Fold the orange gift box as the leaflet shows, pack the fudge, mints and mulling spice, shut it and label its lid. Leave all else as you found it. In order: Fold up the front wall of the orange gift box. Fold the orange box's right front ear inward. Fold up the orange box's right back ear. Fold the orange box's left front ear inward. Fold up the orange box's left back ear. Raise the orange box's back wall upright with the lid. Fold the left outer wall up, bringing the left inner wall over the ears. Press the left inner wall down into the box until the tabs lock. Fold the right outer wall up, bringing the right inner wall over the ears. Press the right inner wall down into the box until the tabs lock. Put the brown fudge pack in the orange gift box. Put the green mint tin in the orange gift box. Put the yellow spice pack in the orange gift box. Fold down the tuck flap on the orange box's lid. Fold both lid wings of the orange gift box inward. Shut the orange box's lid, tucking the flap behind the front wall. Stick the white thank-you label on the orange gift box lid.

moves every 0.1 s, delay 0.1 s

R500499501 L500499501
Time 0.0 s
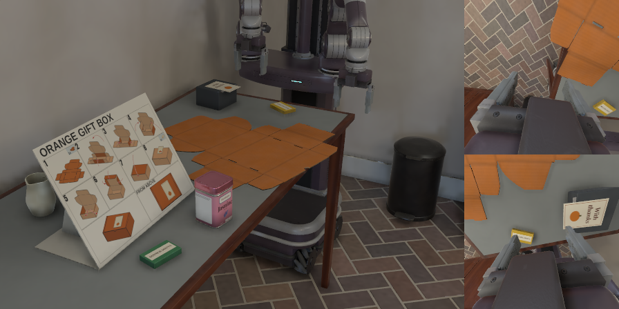C525 R518664767500600501414499551094e519571827 L598674697500600500414500551094e600581757

R500498502 L500497501
R500494502e500494500 L500493501e500494500
R500488501e500488500 L499488502e500488500
R499483501e500483499 L499483502e500483500
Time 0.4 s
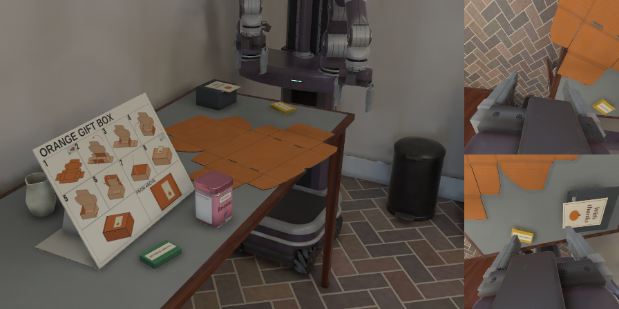C525 R518661767500600501414499551094e519569827 L598671697500600501414499551094e600579757

R499479501e500480500 L500478501e500480500
R500474501e500478502 L500473501e500477501
R500473501e500478502 L500473501e500477501
R500475502e500478501 L499475501e500478501
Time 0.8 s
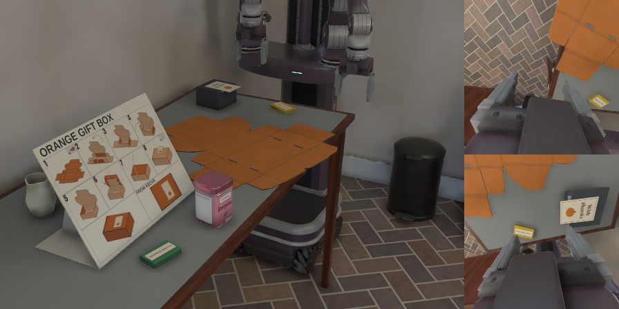C525 R518651767500600501414499551094e519560827 L598661697500600501414499551094e600570758

R500477501e500478500 L499477501e500479500
R500478501e500479500 L500478501e500479500
R499480501e500479500 L500479502e500479500
R499479502e500479500 L500478502e500479500
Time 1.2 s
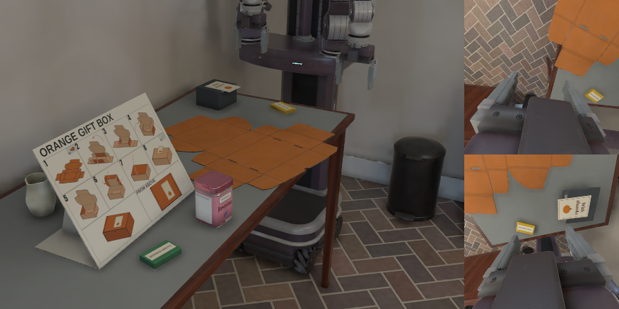C525 R518642767500600501414499551094e519553827 L598653697500600501414499551094e600563758

R500478502e500479500 L500477501e500479500
R500479501e500479500 L500478501e500479500
R500479501e500479499 L500479502e500479500
R500478501e500479500 L499478502e500479500
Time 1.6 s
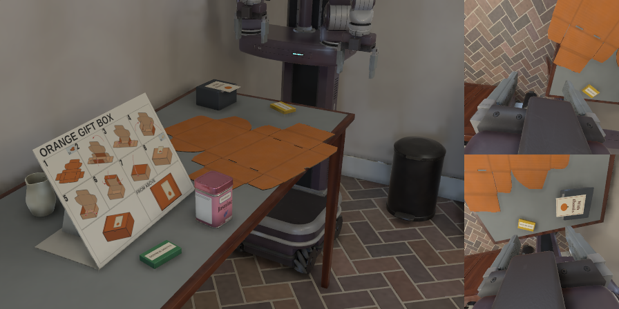C525 R518634767500600501414499551094e519544827 L598644697500600501414499551094e600554758

R500478502e500479501 L499477501e500479500
R499479502e500479500 L500478501e500480500
R499480502e500479500 L500480501e500480500
R500479501e500479500 L500479501e500479500
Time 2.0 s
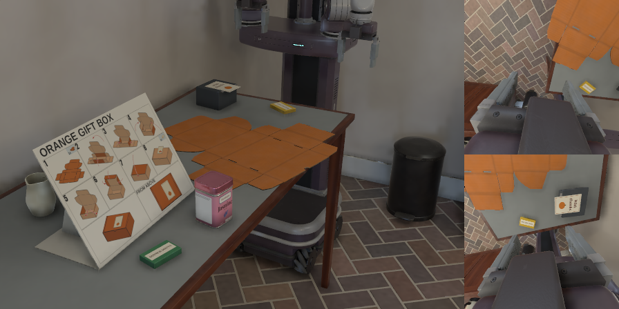C525 R518625767500600501414499551094e519535827 L598635697500600500414499551094e600545758

R500478501e500479500 L500478502e500479500
R500478502e500479500 L500478502e500479501
R500480502e500479500 L500479502e500479500
R500483502e500480498 L499482502e500480498
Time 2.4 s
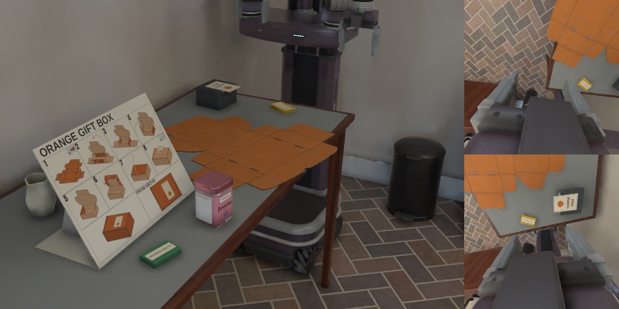C525 R518616767500600501414499551094e519526827 L598626697500600500414499551094e600536758

R499488501e500483497 L499487501e500484498
R499493501e500491498 L500493501e500492499
L500497501
hold
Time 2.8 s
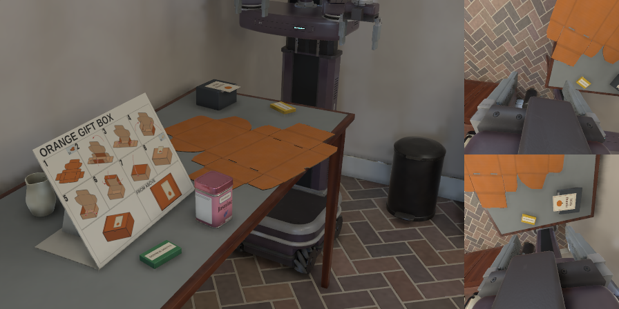C525 R518612767500600501414499551094e519519826 L598622697500600501414499551094e600530757

hold
hold
hold
B498502498
B491508493
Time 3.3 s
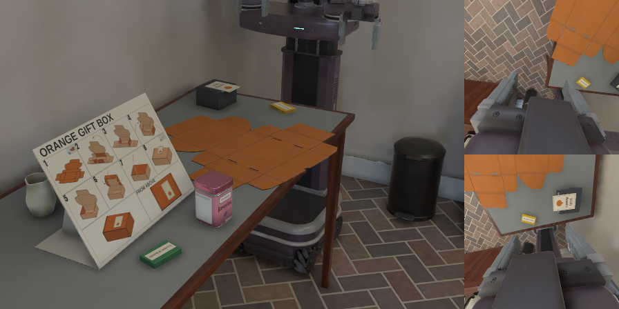C525 R518612767500600501414499551094e520519827 L598622697500600501414499551094e600530757

R501499502 B483517486
B474525479
B467532472
B461538467
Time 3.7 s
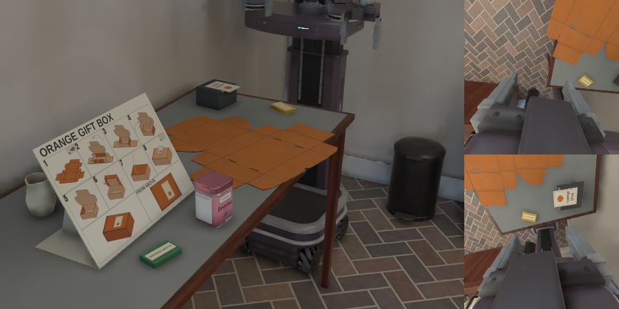C525 R523612771500600501416500554094e528519831 L601622698500600500416500554094e606529759

B457543464
B454546462
B454547460
B454546460
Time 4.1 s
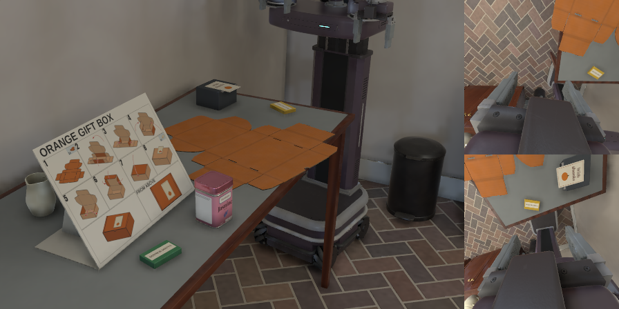C525 R541612782500600501422499563094e552519841 L611622702500600501422500563094e622529761

B456544463
B459540466
B464535470
B471528476
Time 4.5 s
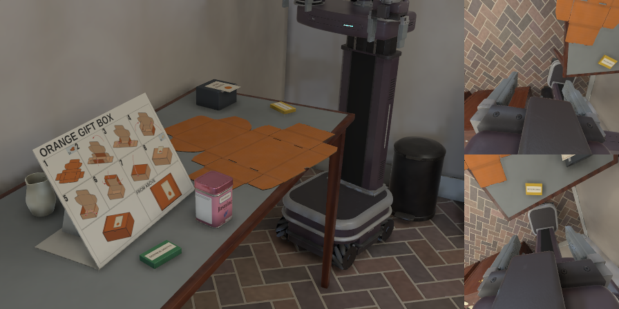C525 R562612792500600501430499571094e578519849 L622622703500600501430499571094e639530761

B479521482
B488512489
B495505495
B500503498
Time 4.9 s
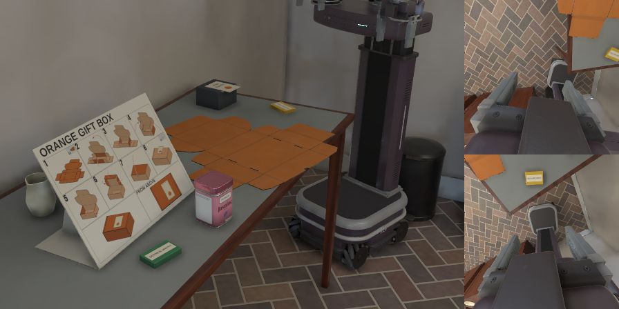C525 R573611796500600501434499575094e592519852 L628622704499600501434499575094e647529761

B502507495
B502513491
B502518487
B502522484
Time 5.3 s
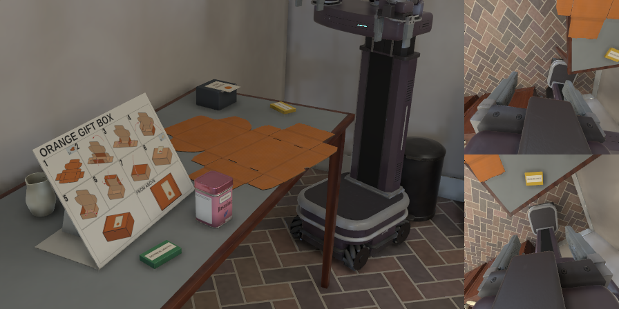C525 R572612794500600501436499576094e595519849 L625622701500600500435500576094e648530757

B503527480
B504531477
B505535473
B506539470
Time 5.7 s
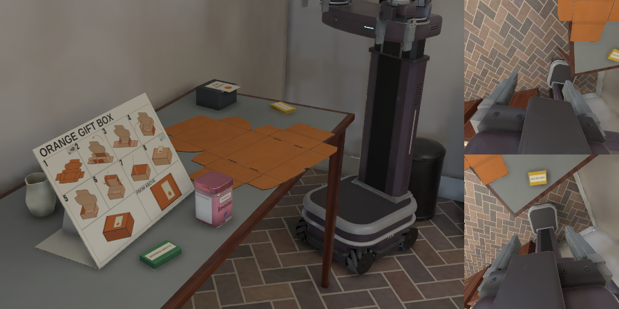C525 R576612788500600501440499580094e602519841 L624622693500600500440500580094e649530746

B506544467
B507548465
B507552462
B508555459
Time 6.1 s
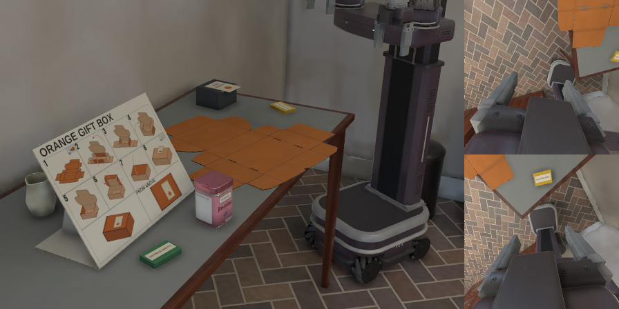C525 R581612779500600501449499586094e612519828 L619622679500600500448500586094e649530728

B509557457
B510560455
B510563453
B510566451
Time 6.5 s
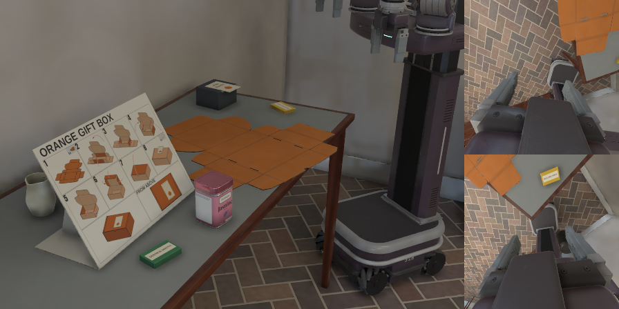C525 R586612766500600501460499592094e623519810 L610622662500600501460500592094e646530706

B510567450
B511569448
B511571447
B512572446
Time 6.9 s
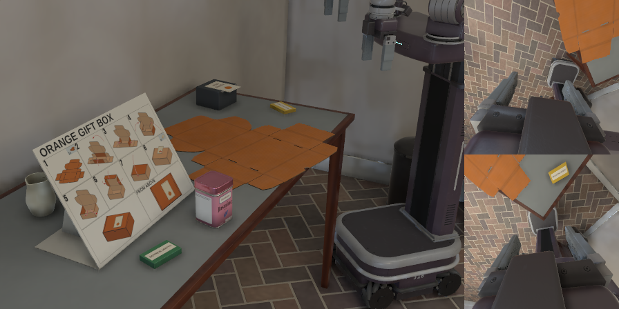C525 R589612752500600501473499596094e631519794 L599622645500600501472499596094e642530688

B512573446
B512573445
B512574445
B512573445
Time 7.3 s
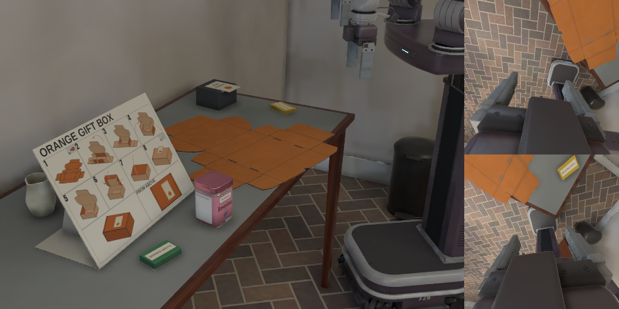C525 R590612734501600501489499599094e638519769 L583622628500600501488499599094e632530663

B512573445
B512572446
B511571447
B511570448
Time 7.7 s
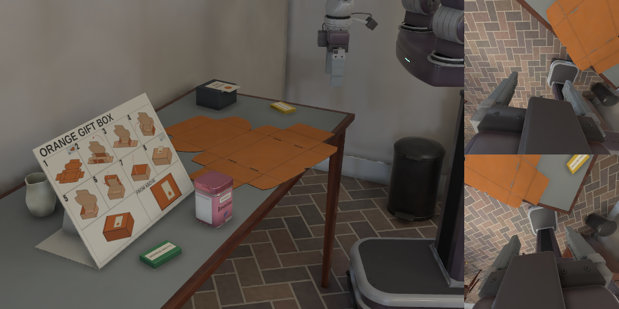C525 R588612717501600501505499600094e641519743 L564622613500600501505499600094e618530640

B511569448
B511566450
B510563453
B509562454
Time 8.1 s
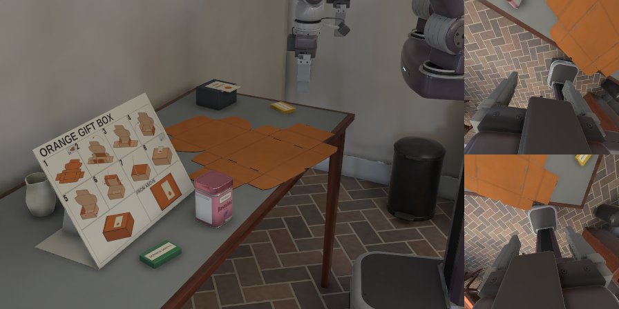C525 R584612701501600501520499598094e640519719 L544622602500600501520499598094e601530620

B509559456
B508556458
B508552461
B507549463
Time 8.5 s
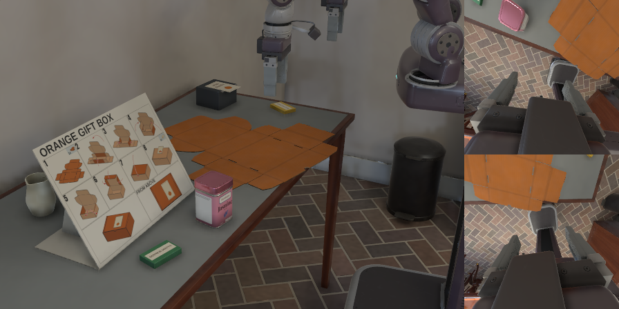C525 R578612688501600501533499594094e637519698 L525622595501600500533499594094e585529606

B507545466
B506541469
B505537473
B504533476
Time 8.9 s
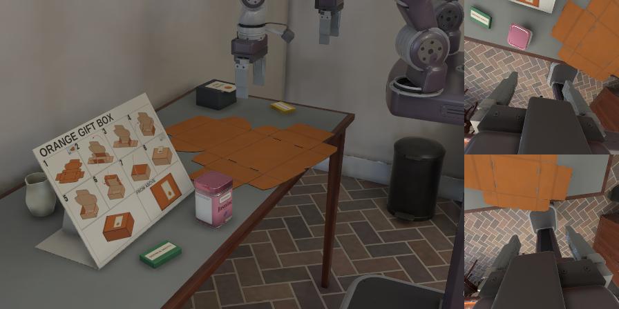C525 R572612679501600501543499590094e632519683 L510622592501600500542499591094e571529596

B504528479
B503524482
B502519486
B501514489
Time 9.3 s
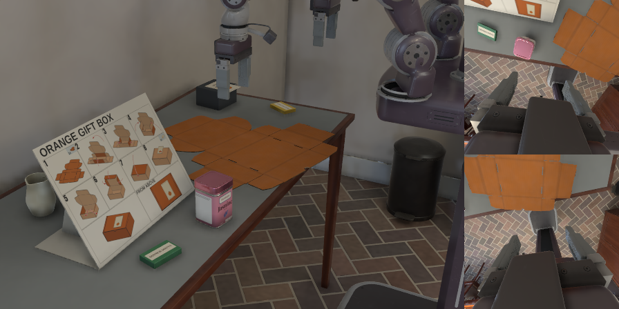C525 R568612673501600501548499587094e628519673 L501622590501600500548499588094e562529591

B501509493
B501505497
hold
hold
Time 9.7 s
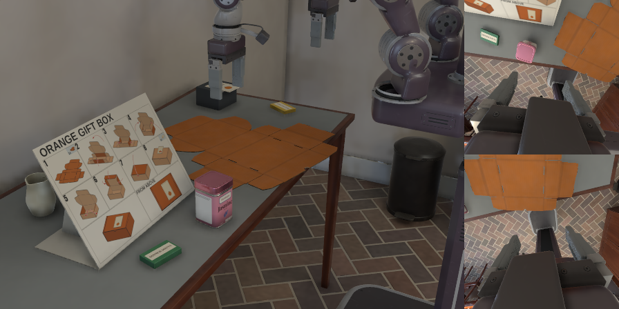C525 R567612671501600500550499586094e627519670 L498622590501600500550499587094e558529589

hold
hold
R503512500500500501460 L503508509500501500470
R505527500500500503460 L506518521500502501500
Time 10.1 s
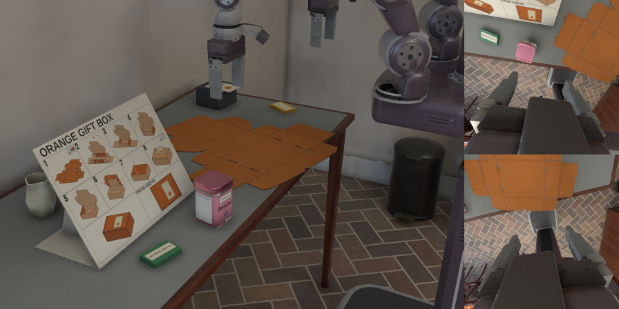C525 R567612671501600500550499586094e627519670 L498622590501600500550499587094e558529589

R507540501500500504460 L508528532501502501500
R510548502500500505460 L509533539501503501500
R510553501500500505460 L510536542501503502500
R510554501500500506482 L511537542501503502500
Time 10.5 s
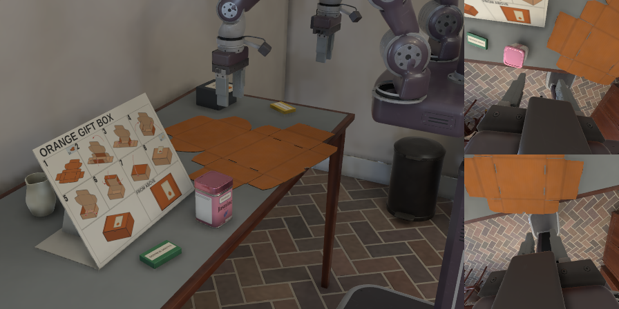C525 R569628671497600501550501586018e622522670 L500633602500600501553499585064e555533594

R510554500500500506500 L511537542502503502500
R510554500500500506500 L510537542502503502500
R510554501500500506500 L510537542501504501500
R510554501500500506500 L510537542501504501500
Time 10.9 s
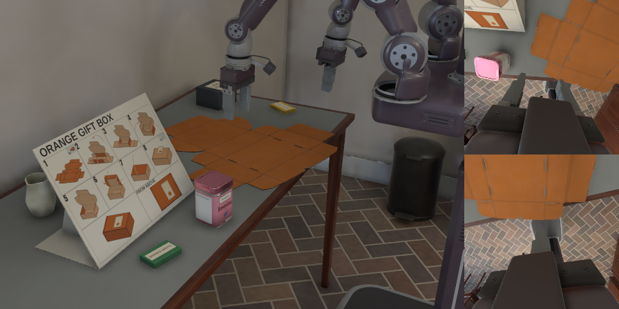C525 R573651671489599500550505586000e610531670 L504649620498600502556500583064e551540604

R510554500500500506500e462542501 L510537543502503502500
R510553500500500506500 L510537542502503502500
R509551500500500505500 L510537542502503502500
R509547500500500506500 L510537542502503502500
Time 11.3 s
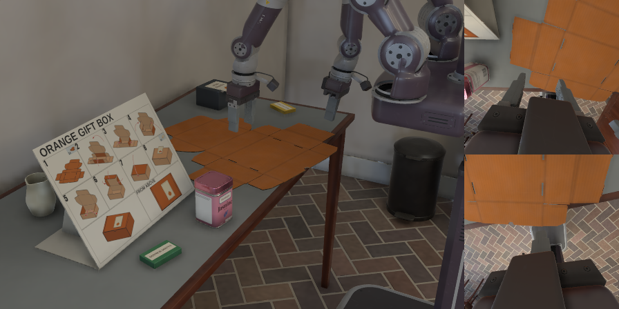C525 R577674671482598500549509586000e595548671 L508666637496600503560500580064e547551617

R507538495500500509500 L510537543502503501500
R504529491499500512500 L510537542502504501500
R503525488499499514500 L509538539502504502500
R503523488499499514500 L508539535
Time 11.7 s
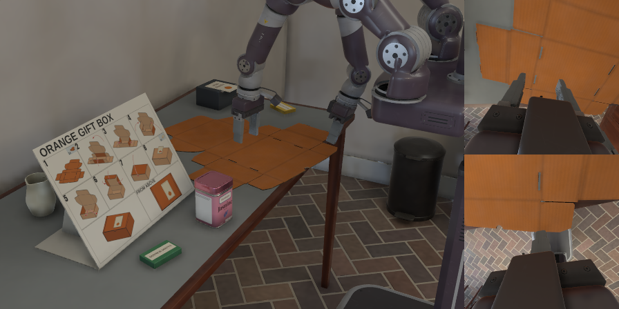C525 R579692670471596500548515586000e587568669 L512682655495600504564500577064e546565630

R502518491499500511500 L505536523501501501500
R502513494499500508500 L502530511501501501500
R501506496 L501519504
L501510501
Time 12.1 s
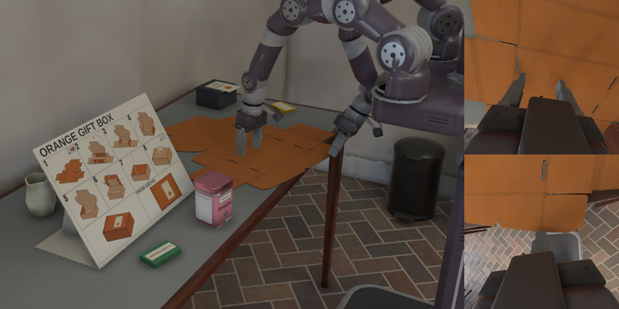C525 R580700666456590499545523586000e586582664 L515698665494600505566500575064e546580638

L501505499
L501504499
hold
L500500500
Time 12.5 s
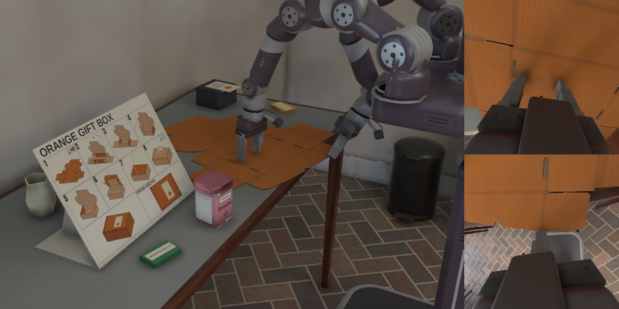C525 R580700665455589499544524586000e586583664 L515701665493600506566500575064e546584638

hold
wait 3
R501499499
hold
hold
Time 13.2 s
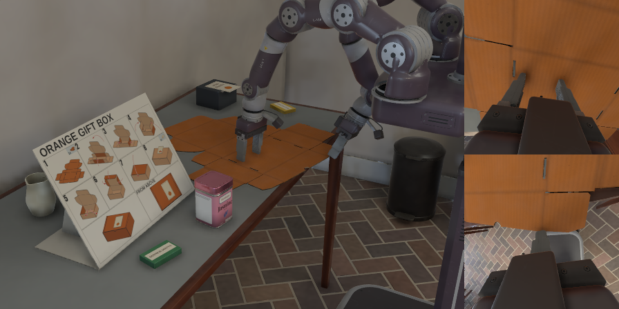C525 R580700665455589499544524586000e586583664 L515701665494600506566500575064e546584638

R501499500
hold
hold
L501501500
L501503500
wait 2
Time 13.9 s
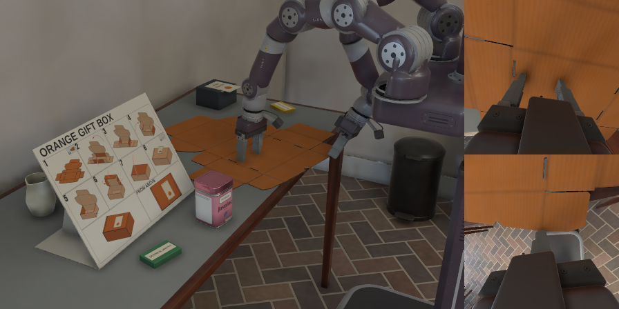C525 R580700665455589499544524586000e586582664 L515701665493600506566500575064e546584638

hold
L501507499
L503510500
L508511504500497500500
L514511509500494500500
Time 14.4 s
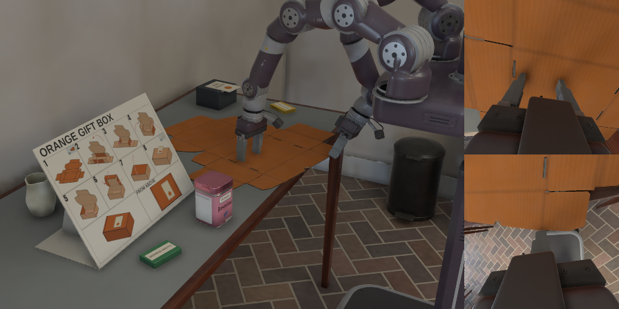C525 R580700665455589499544524586000e586583664 L515701666493600506565500576064e546584638

L520511513500492500500
L524512516500491500500
L525512517500490500500
L525512516500490499500
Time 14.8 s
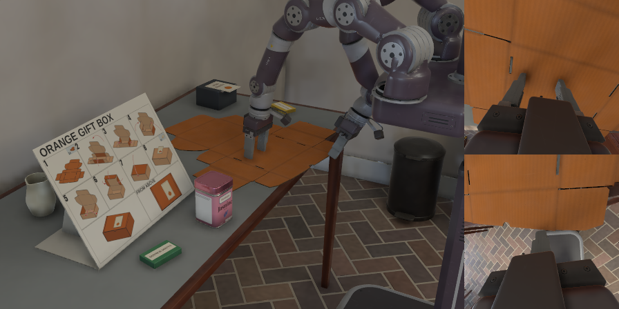C525 R580700665455589499544524586000e586583664 L522701672492600505556500583063e551584643

L522512514499491499500
L519512511499493499500
L512511507500496500500
L506511503
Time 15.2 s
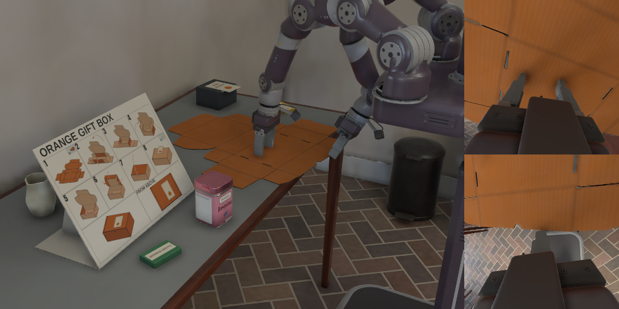C525 R580700665455589499544524586000e586583664 L527701676492600504548500588064e555584646

hold
L503510501
hold
hold
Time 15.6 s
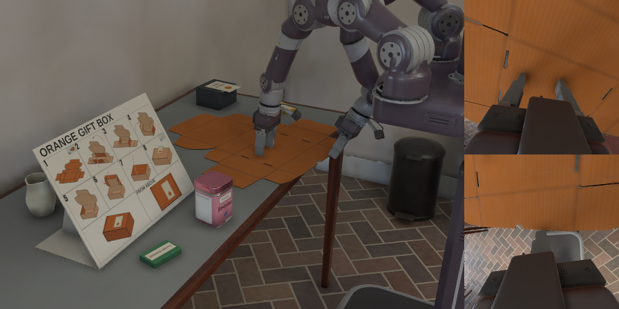C525 R580700665455589499544524586000e586583664 L527701676492600504548500588064e555584646

R498502494497503500500 L502503500500502500500
R494504487494507500500 L501496499500506500500
R493505483493508500500 L496496493500511500500
R494506483494507500500 L492498488501513500500
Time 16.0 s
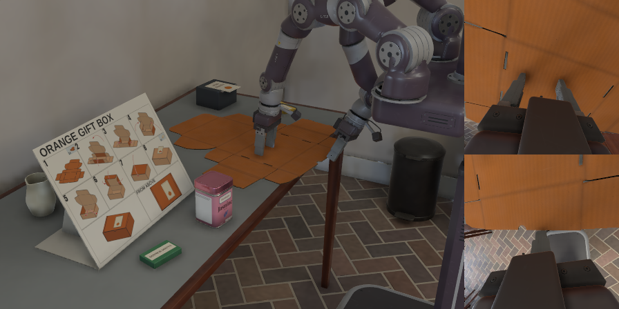C525 R578701662455589497550528582000e586583661 L527701676493600504553500585064e555583646

R495515490496504500500 L496506489500509500500
R494523500499502500500 L500511495
R492521508501500500500 L502511499
R489512511502500500500
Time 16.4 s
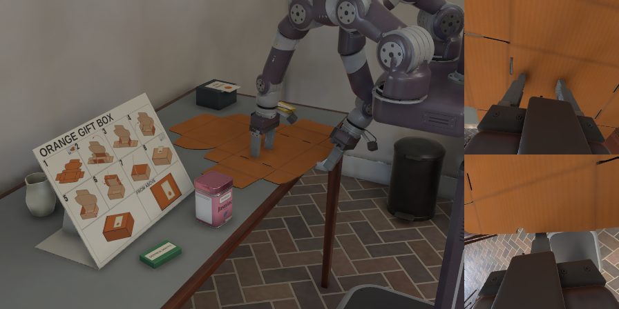C525 R575709660454589496554531578000e585591659 L525701673493600505562500579064e552583644

R491495508
R493480504
R493472503500500498500 L502511498500500500500
R491469504501500495500
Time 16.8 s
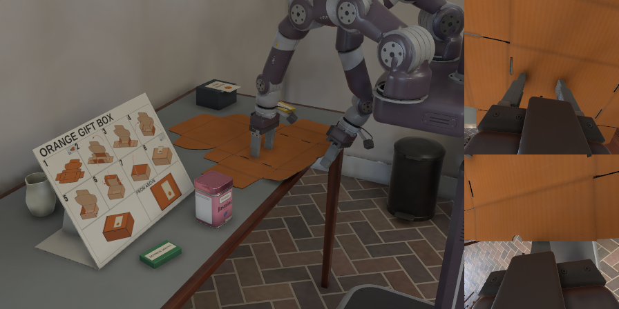C525 R574705662455589497555530578000e585588661 L525701673493600505561500579064e552583644

R487465508501501492500
R482462513502501491500
R479467520502500490500
R478477526502500489500
